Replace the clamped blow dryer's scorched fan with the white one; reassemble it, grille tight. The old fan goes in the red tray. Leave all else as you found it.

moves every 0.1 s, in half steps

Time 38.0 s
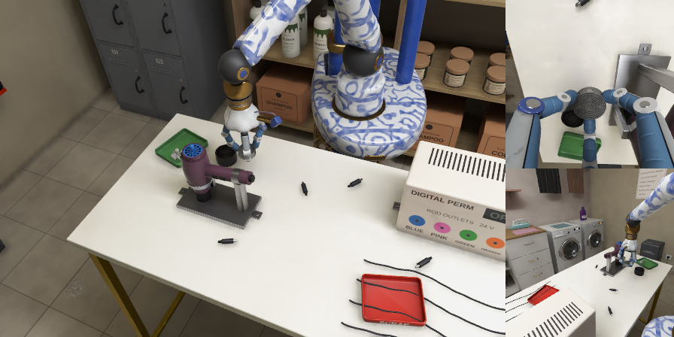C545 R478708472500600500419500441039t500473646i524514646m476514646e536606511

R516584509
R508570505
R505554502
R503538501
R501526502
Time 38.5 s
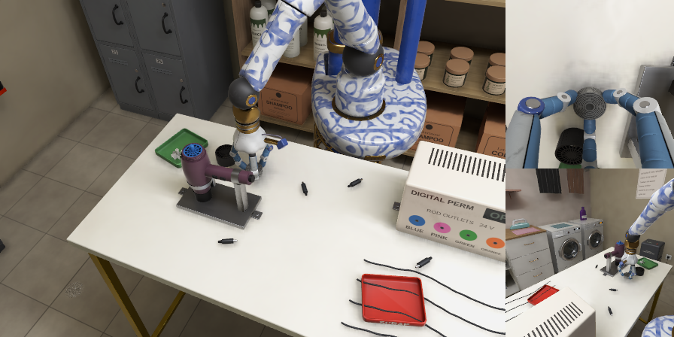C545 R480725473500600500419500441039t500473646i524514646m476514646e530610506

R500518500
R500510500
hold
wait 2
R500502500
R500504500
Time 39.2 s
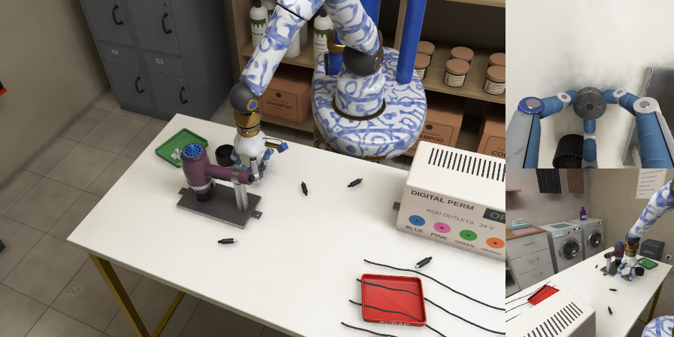C545 R480728473500600500419500441039t500473646i524514646m476514646e529610505

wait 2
Rt500503499i497498499m504498499
R500502500t500500501i500500501m500500501
Rt500499500i501500500m499500500
Rt500498500i501501500m499501500
Rt500498499i502501499m498501499
Rt500497500i503501500m497501500
Rt500494500i505503500m495503500
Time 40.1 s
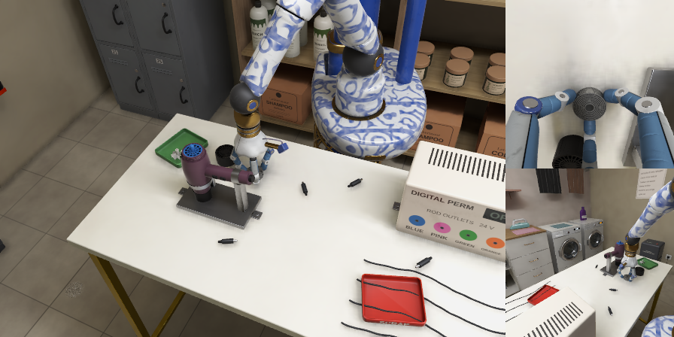C545 R480729473500600500419500441045t500470646i526515646m474515646e529611505

Rm495503500
Rt500496500
Ri502501500
R500498500
hold
R500498500
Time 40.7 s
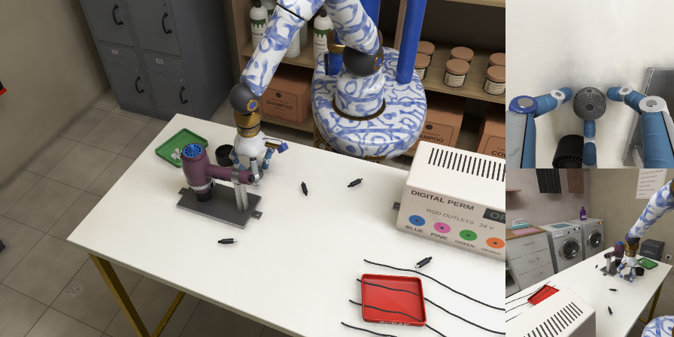C545 R480729473500600500419500441055t500464646i531518646m469518646e529610505

hold
hold
R500486500
R499472498
R499450498
R497432499
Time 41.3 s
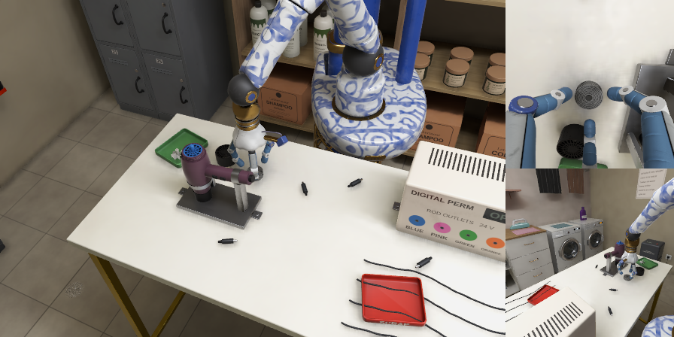C545 R480720473500600500419500441056t500464646i531518646m469518646e532609507

R495418498
R487410494t500502500i498499500m502499500
R481402490t500508500i493496500m507496500
R475394486t500512500i490494500m510494500
R473390484t500512500i490494500m510494500
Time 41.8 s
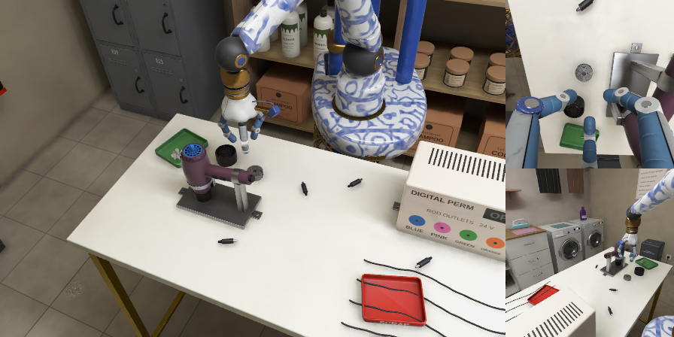C545 R476694471500600500419500441039t500473646i524514646m476514646e538605514

R470392483t500510500i490495500m510495500
R455400476t500503499i496498499m504498499
R439416467t500501500i499500500m501500500
R419448455t500501500i499499500m501499500
R407478449t500504499i495497498m505497498
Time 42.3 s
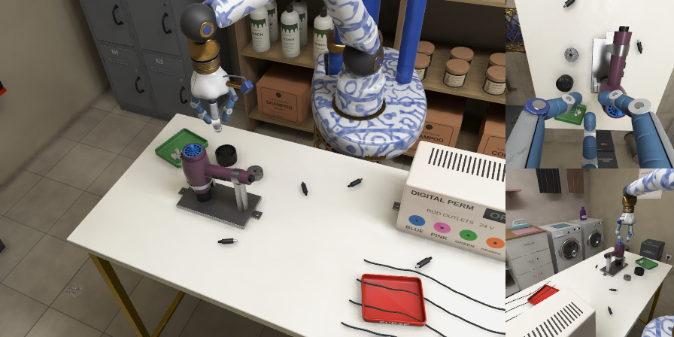C545 R461672462500600500419500441026t500480646i518511646m482511646e530609508

R408496453t500501500i499499500m501499500
R423506460t500501500i499499500m501499500
R452514475t500503499i496498499m504498499
R476520488t500500501i500500501m500500501
R492512495t500503499i496498498m504498498
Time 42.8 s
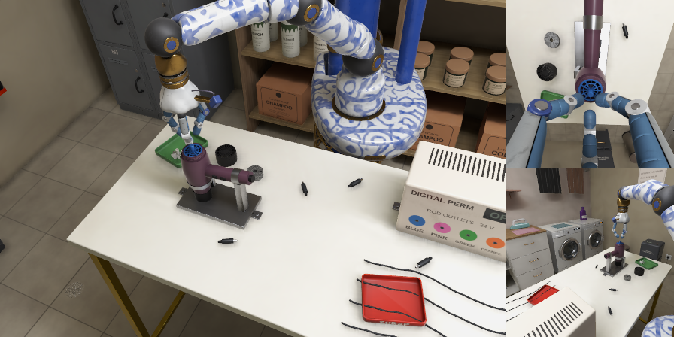C545 R447675455500600501419501441019t500482646i515509646m485509646e515623497

Rt500498501i502501501m498501501
hold
hold
R500512500
R500524500
R500530500
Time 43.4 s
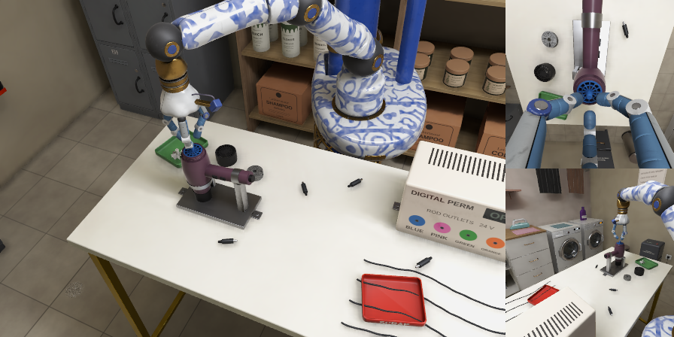C545 R447677455500600500419500441022t500481646i516509646m484509646e515623497

R501530502
R501526502
R500518500
R500510500
hold
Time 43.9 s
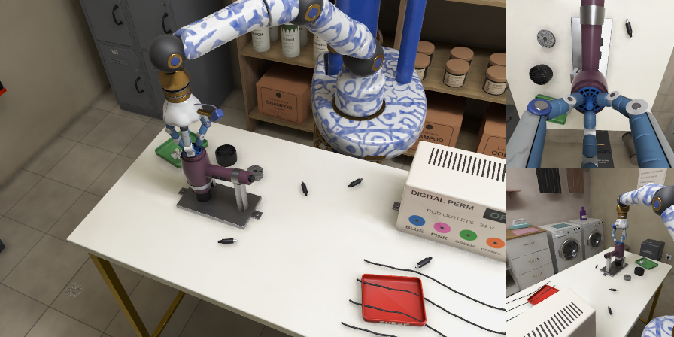C545 R447683455500600500419500441022t500481646i516509646m484509646e515622497

hold
Rt500502500i498499500m502499500
Rt500505500i496498500m503498500
Rm504498500
Rt500505500i496498500m504498500
Rt500505500i496498500m504498500
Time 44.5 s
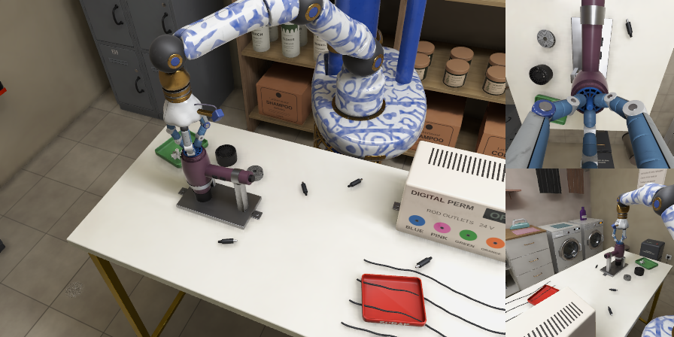C545 R447683455500600500419500441013t500486646i513507646m487507646e515622497

Rt500505500i496498500m504498500
Rt500505500i496498500m504498500
Rt500499500i500499500m504498500
Rt500503498i496497498m503498498
Rt500505497i494496496m505497496
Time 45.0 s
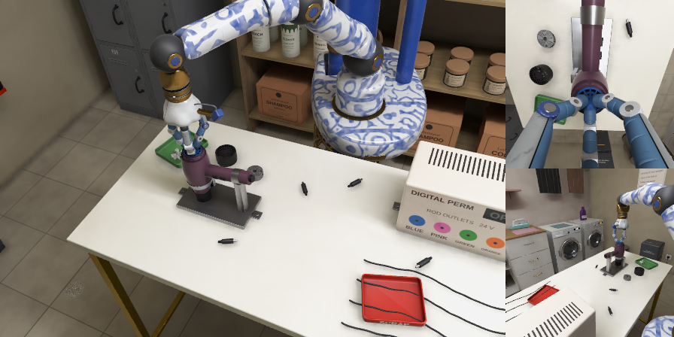C545 R447683455500600500419500441007t500488647i511506647m490506647e515622497

Rt500504498i495498497m503498497
hold
hold
R500488500
R503476501
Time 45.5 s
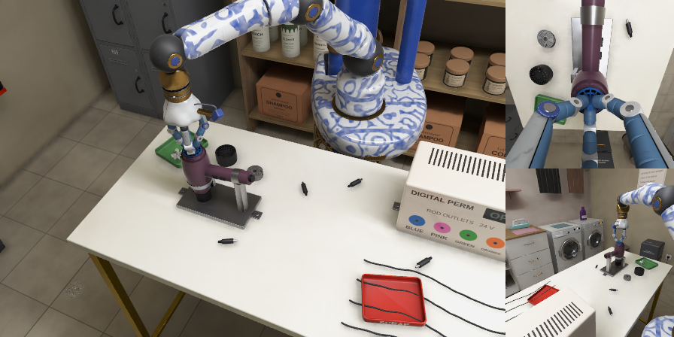C545 R447683455500600500419500441006t500489646i510506646m490506646e515622497

R513468512
R528468528
R550480550
R567496565
R575504575
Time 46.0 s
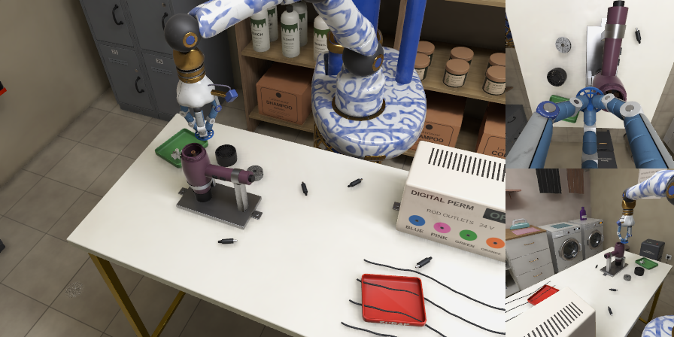C545 R456677465500600500419500441006t500489646i510506646m490506646e526612506

R575510575i496497498
R571526570t500504498m504497498
R566544563i495496497
R554568553
R541586542
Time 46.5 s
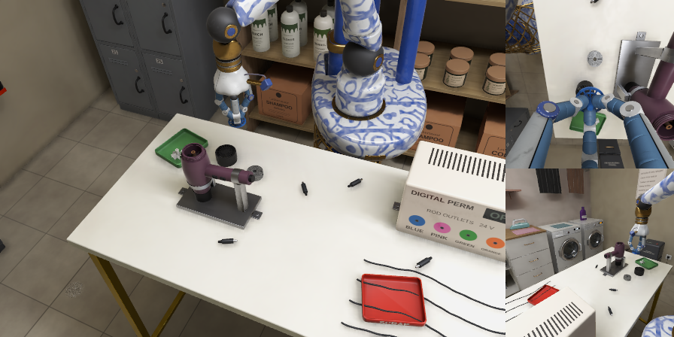C545 R474687482500600500419499441006t500490646i510506646m490506646e542602520

R534594534
R531594531
R530596529
R529592527
R524582523
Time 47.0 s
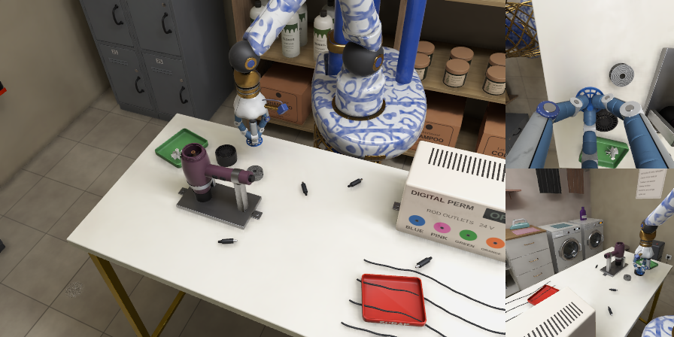C545 R482714491500600500419500441006t500490646i510506646m490506646e540603519

R514568516
R507554508
R503540503
R502528499
R500518500
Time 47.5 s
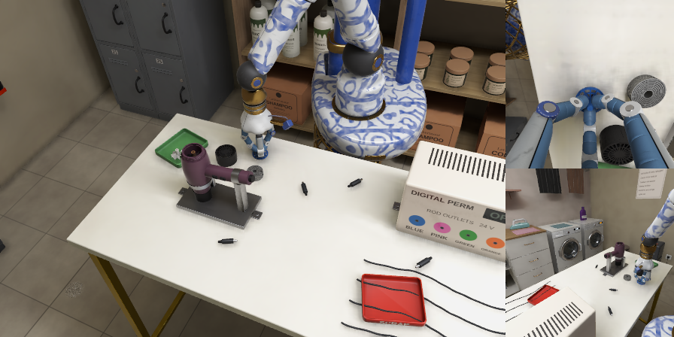C545 R484727493500600500419500441006t500490646i510506646m490506646e534605515

R500508500
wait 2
Rt500502499i498498499m502499499
Rt500500501i500500501m501500500
R500500500t500499500i501500500m499500500
Rt500498500i501501500m498501500
Rt500497499i502501499
Rt500497500i503502500m497502500
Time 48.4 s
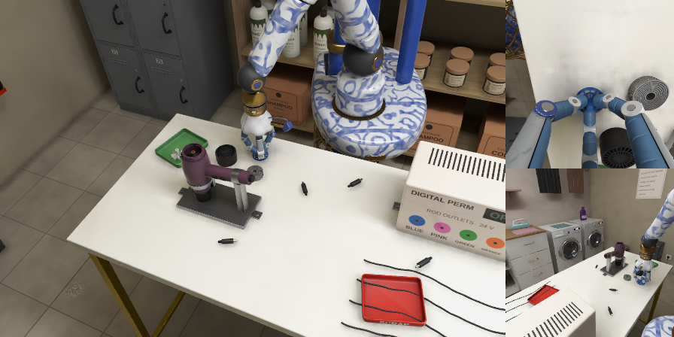C545 R484728493500600500419500441011t500487646i512507646m488507646e534606514

Rt500493500i506503500m495503500
hold
Rm496502500
Rt500498500
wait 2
R500498500
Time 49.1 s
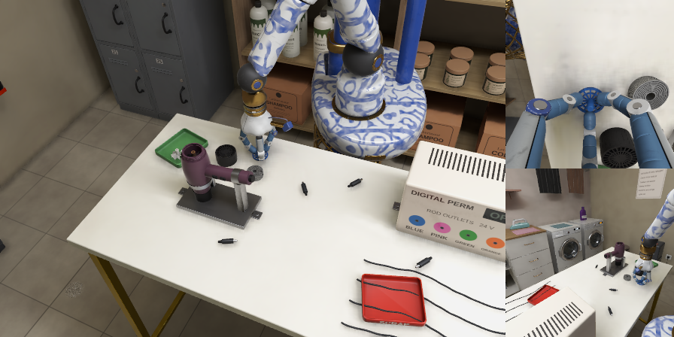C545 R484728493500600500419500441023t500480646i517510646m483510646e534606514

hold
hold
hold
R500488500
R500472500
R500452500
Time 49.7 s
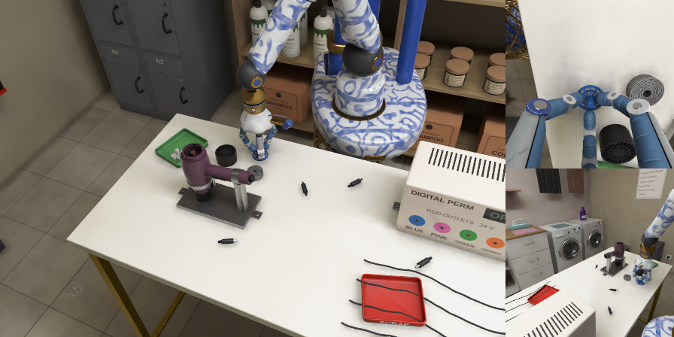C545 R484725493500600500419500441023t500480646i517510646m483510646e536605516

R499434498
R492422490500498500500
R483418483500494500500t500496500i503502500m497502500
R472412472500488500500t500491500i508505500m492505500
R466406461500484500500t500486500i512507500m488507500
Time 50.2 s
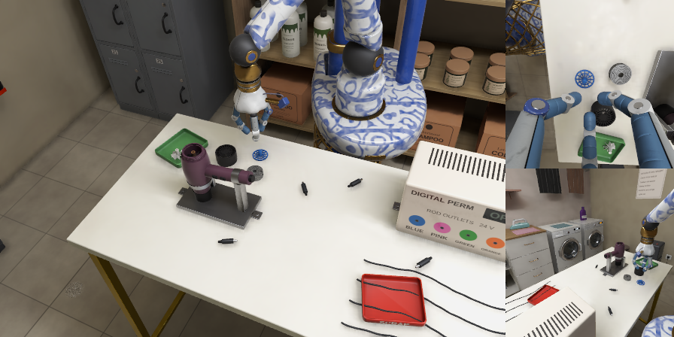C545 R481705490500600500422500438030t500477646i520511646m480511646e543602522

R462404456500482500500t500483500i515509500m485509500
R459408453501482497500t500482500i516509500m484510500
R449420442501480497500t500482500i517510500m483510500
R438440431500476500500t500482500i517510500m483510500
R430464421498474501500t500482500i517510500m483510500
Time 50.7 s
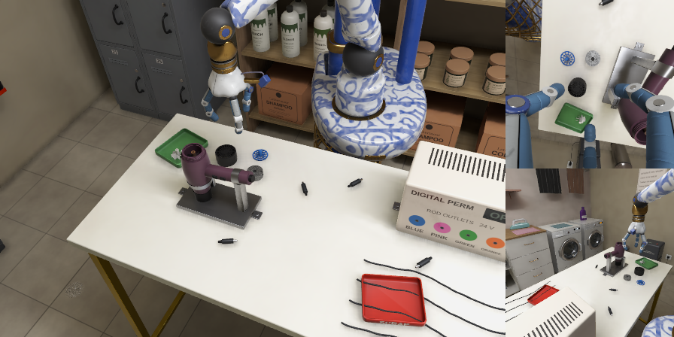C545 R469682476500600501435501424082t500450647i542524647m458525646e537604515

R426482416498472501500t500482500i517510500m483509500
R423492413500472500500
R423496413500472500500
R424496415498472501500i502501500
R428498420496474501500
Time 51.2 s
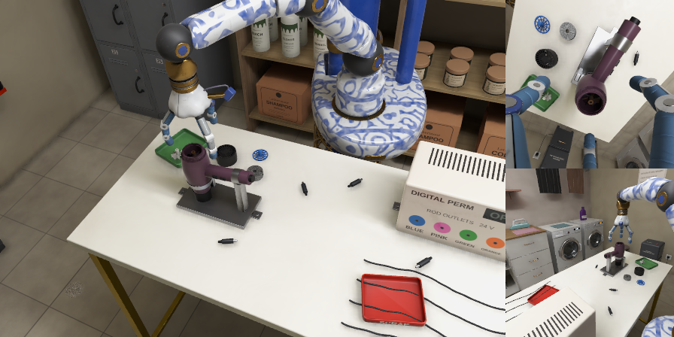C545 R450677453501600501456501410119t500432647i559534647m441533647e516621498

R445504437498478501500
R464510456498482501500
R476518470
R480524482
R486518490
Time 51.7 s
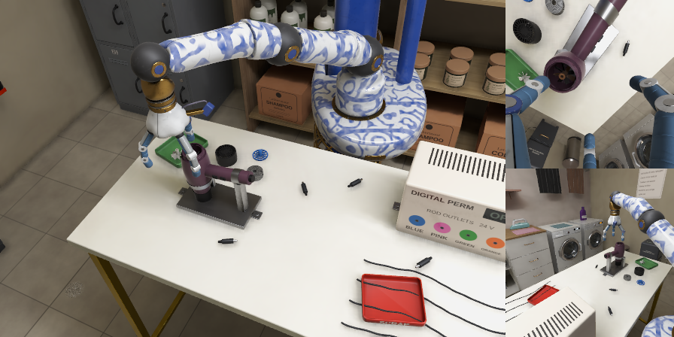C545 R440680442500600500467500406120t500432647i559534647m441534646e502644488

R494506496
R499500498500498500500
hold
hold
hold
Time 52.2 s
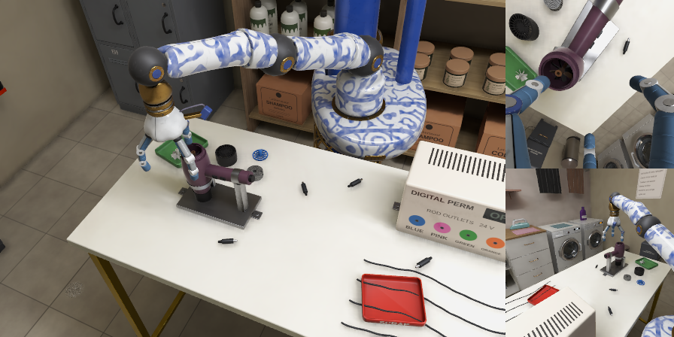C545 R440681441500600500468500405120t500432647i559534647m441534646e499648487

Re510476505
R500502500e516458509
Re515452507
Re515450505
R500500500e515446505
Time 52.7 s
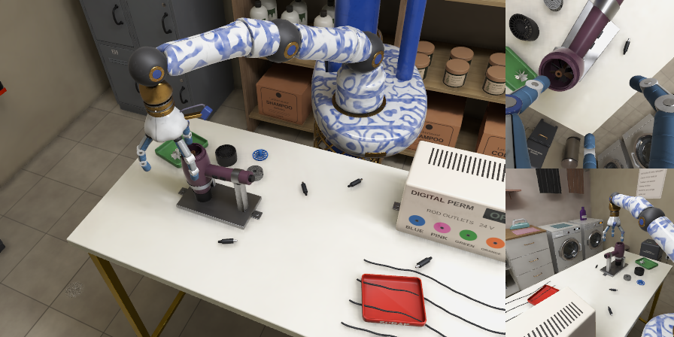C545 R440681441500600500468500405120t500432647i559534647m441534646e502638489

Re513446506
Re510446505
Re508448504
Re507450502
R501498502e505456502
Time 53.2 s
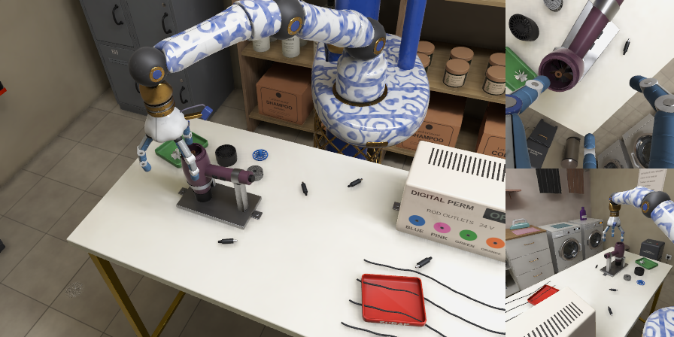C545 R440682441501600500468500405120t500432647i559534647m441534646e504625489

Re504460500
Re503466501
R500498500e502472499
Re502482499
hold
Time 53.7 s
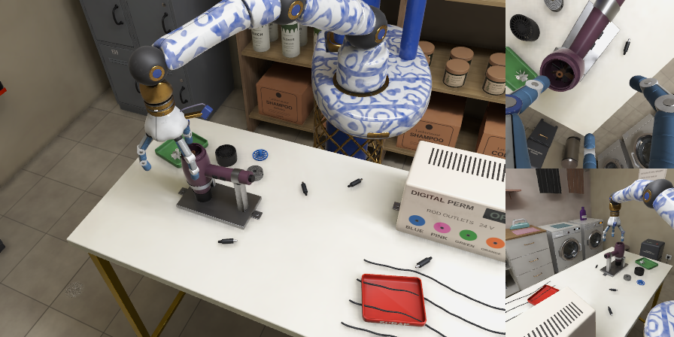C545 R440681442500600500468500405120t500432647i559534647m441534646e505616489

hold
hold
hold
hold
R510502498
R518506497501500502500
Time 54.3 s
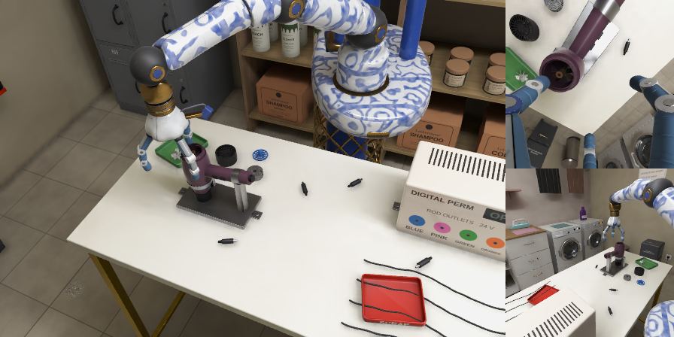C545 R440682441500600500468500405120t500432647i559534647m441534646e505616489

R516514498
R506520500
R501526502
R501526502
R500518500
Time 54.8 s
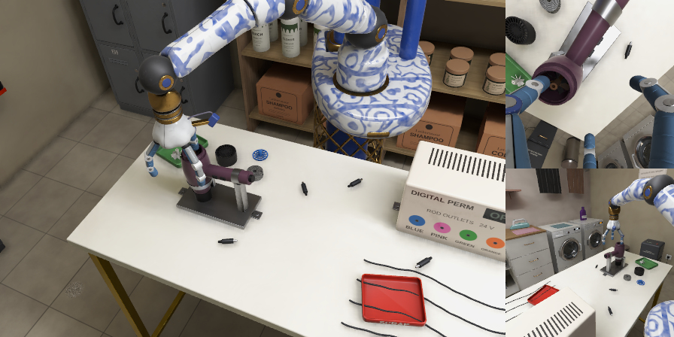C545 R442687441500600500468500405120t500432647i559534647m441534646e507614489

R500510500
R500504500
R499500498
R498498494
R496498489
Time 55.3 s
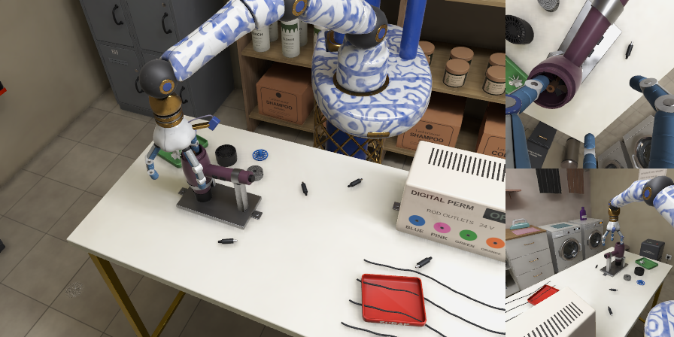C545 R442689441500600500468500405121t500431646i559534647m441534646e506615489

R495496487
R495494487t500504501
R496492489t500506501
R498492488t500509501
R498492488t500511502
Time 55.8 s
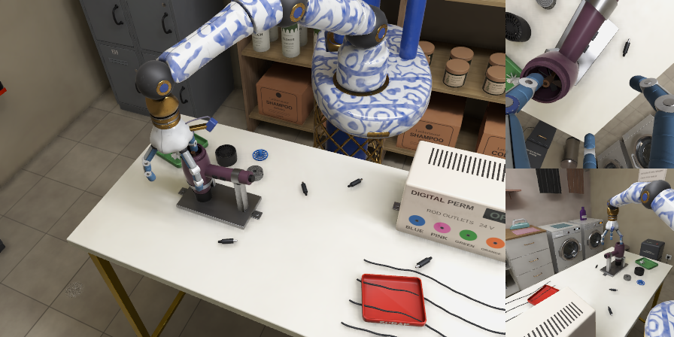C545 R441688439500600500468500405125t500424645i559534647m441534646e505618487

R498492490t500513502
R498492490t500516502
R502498493t500517502
R502502506
R505502513t500512502
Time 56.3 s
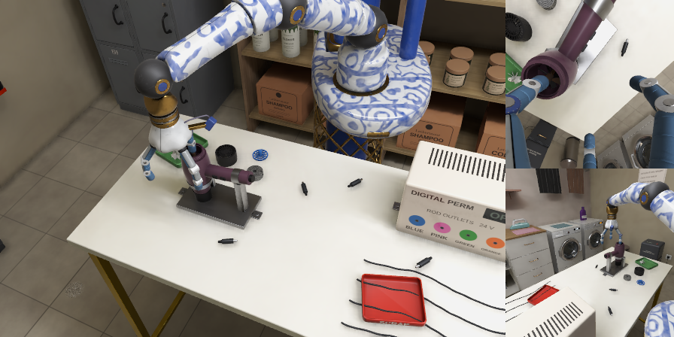C545 R441686438500600501468501405119t500432646i559534647m441534646e505618487

R508502516
R506504515
R495506508t500502501
R485506499t500498500
R480506492t500495500
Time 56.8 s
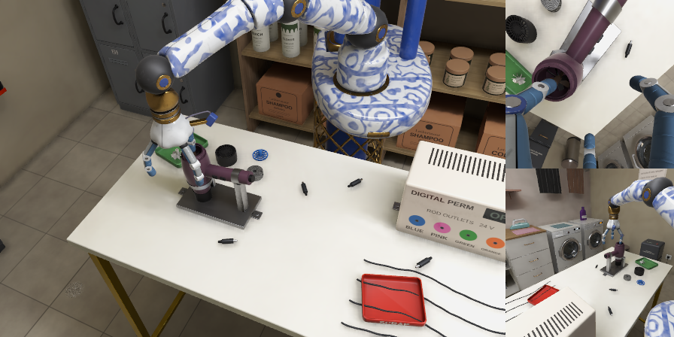C545 R441686441500600501468501405114t500440648i559534647m441534646e506616488

R482506487t500495500
R491506482t500495500
R499504481t500496500
R508500482t500497499
R513498484t500497499
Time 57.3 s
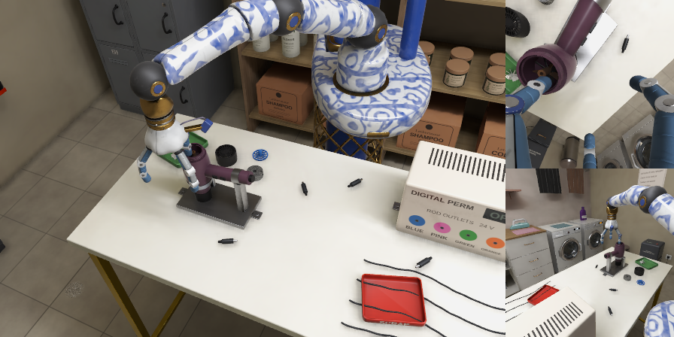C545 R439687437500600501468501405118t500434647i559534647m441534646e503622486

R520498490
R526498497
R530498502
R532500505t500497500
R529500509t500494499
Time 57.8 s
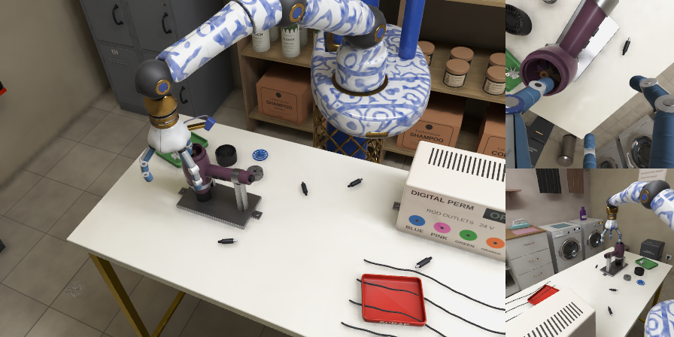C545 R440686438498600501472500404115t500439647i559534647m441534646e506617487

R524500512t500490499
R514502516499512496500t500486498
R507502514t500482498
R499504513t500478497
R493504509t500476496
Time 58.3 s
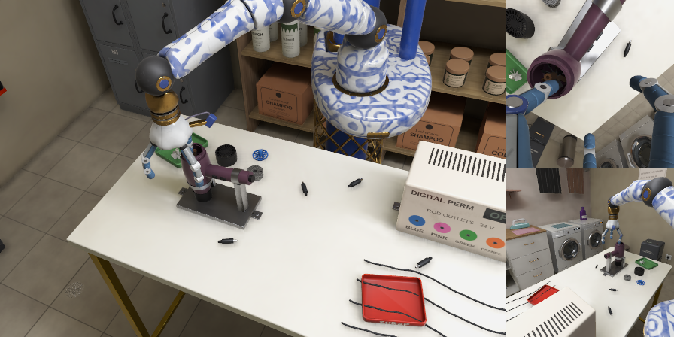C545 R441686440499600500471500404112t500443648i559534647m441534646e506616488

R488502502t500475495
R488500492t500480495
R490498485t500495499
R497500480t500501500
R506500476t500506502
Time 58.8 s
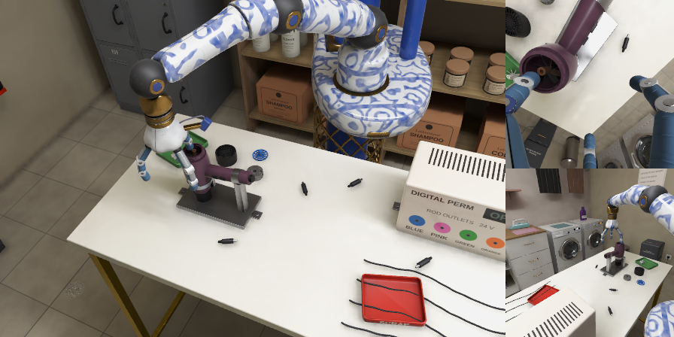C545 R438686438500600500468500405127t500421644i559534647m441534646e503622486

R512500474t500509502
R522500483t500510503
R533500492t500512503
R541500502t500513503
R544502509t500512502
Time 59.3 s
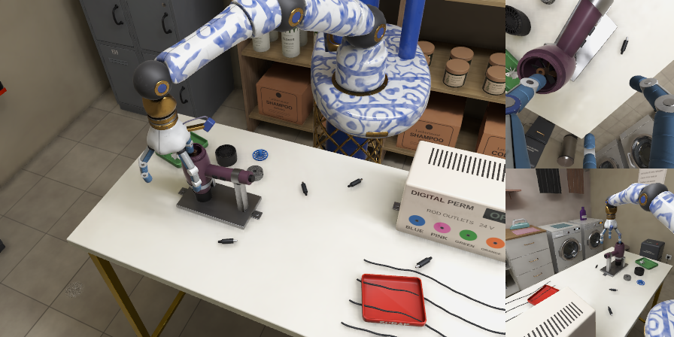C545 R440685437498600501472501404122t500429646i559534647m441534646e506618486

R538504516t500509501
R530506519
R519508516
R506508515t500492500
R493508509t500487500
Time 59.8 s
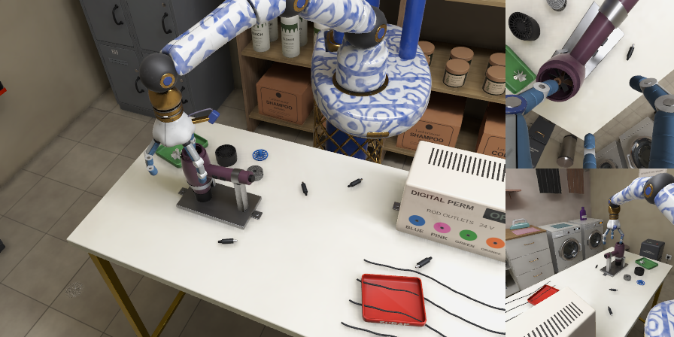C545 R443685442499600502472501404114t500441647i559534647m441534646e508613489

R475506501t500490499
R469502490
R476498481t500497499
R486498473t500498500
R497500469
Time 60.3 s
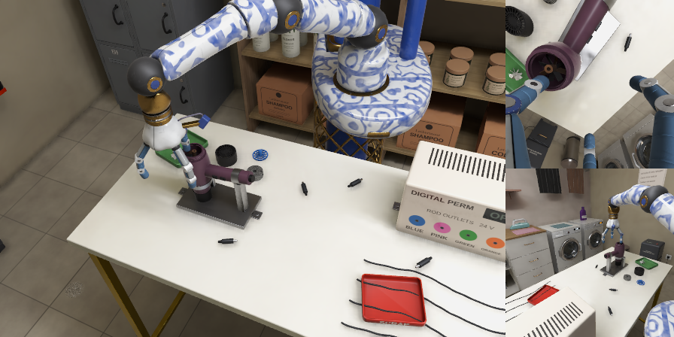C545 R437686439500600500468500405120t500431646i559534647m441534646e502622487

R510500471
R521500475t500502500
R527498488
R530498500
R524494508
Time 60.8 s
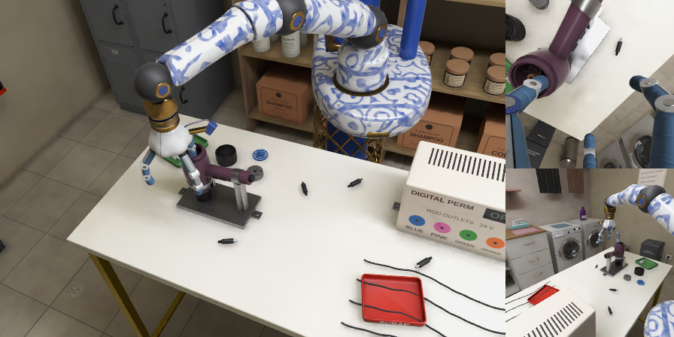C545 R442686434499600500468500405120t500431646i559534647m441534646e505620485

R515490512t500502501
R505482509
R498476507t500501500
R483482523t500499500
R471490536
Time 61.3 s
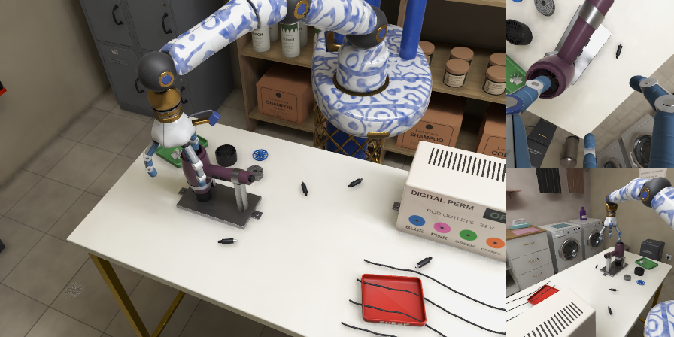C545 R443681438499600500468500405119t500433647i559534647m441534646e507615488

R477496530
hold
hold
hold
R495504491
